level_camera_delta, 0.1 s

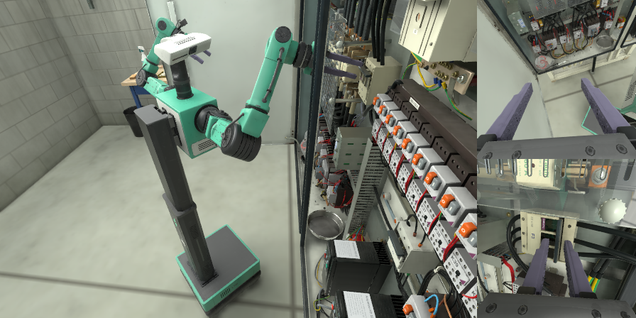R 309 240 709, 94 30 -14, 30 -95 -4, 24. L -194 291 1249, 74 65 -18, -33 12 -94, 80. Camera 924, -6 59 80, 100 10 0

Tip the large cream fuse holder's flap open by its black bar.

R511503499500500500500 L499500500
